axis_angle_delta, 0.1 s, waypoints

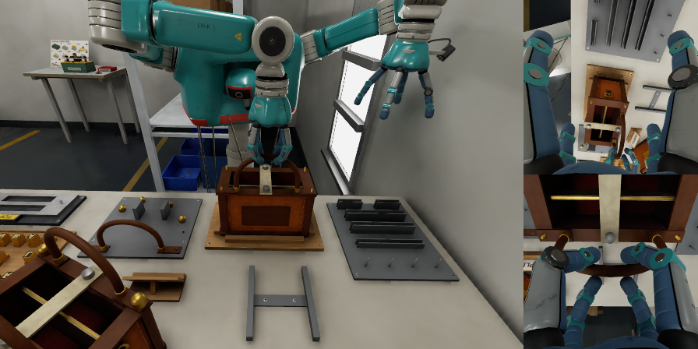R 512 -103 1069, 1 -1 -100, 92 39 0, 35, tips 0 -24 123, 24 0 123, 0 24 123, -23 0 123. L 548 173 1160, 0 0 -100, 84 54 0, 126, tips 0 72 124, 73 0 123, 0 -73 124, -73 0 123. Base. Camera 928 -299 1306, -78 34 -53, 39 92 3

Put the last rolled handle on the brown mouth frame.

right position: 0.0 0.0 0.4; rotation: 0.54 0.59 0.60 0.3; gripper: 3.5; thumb: 0.0 0.0 0.0; index: 0.1 0.0 0.0; middle: 0.0 -0.1 0.0
left position: 0.0 0.1 0.0; rotation: -0.50 -0.24 -0.83 0.3; thumb: 0.0 0.0 0.0; index: 0.0 0.0 0.1; middle: 0.0 0.0 0.0; ring: 0.1 0.0 0.0
base: -0.1 0.0 0.0
